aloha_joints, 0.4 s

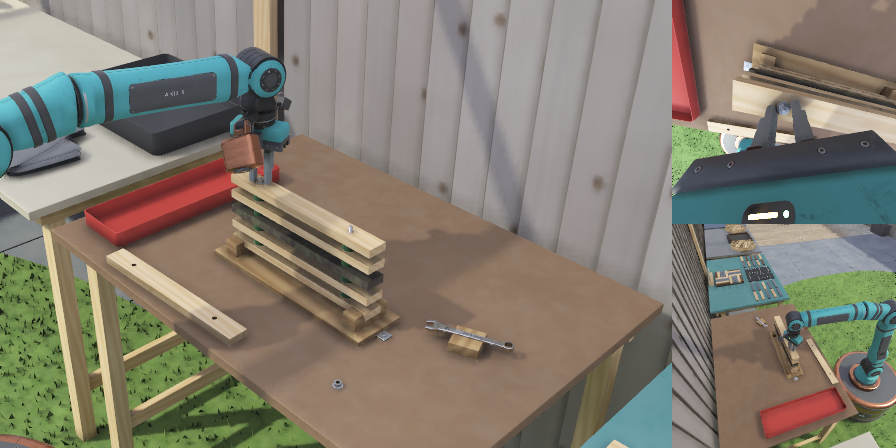R joints 22 8 85 0 86 144, 694 -253 208, 0 0 -100, 25 -97 0, 21. Camera -587 -1222 1052, 73 45 -51, 54 -84 3
[0.380, 0.140, 1.490, -0.001, 1.507, 2.508, 0.19]

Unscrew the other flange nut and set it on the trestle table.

[0.380, 0.141, 1.488, 0.000, 1.508, 2.612, 0.19]
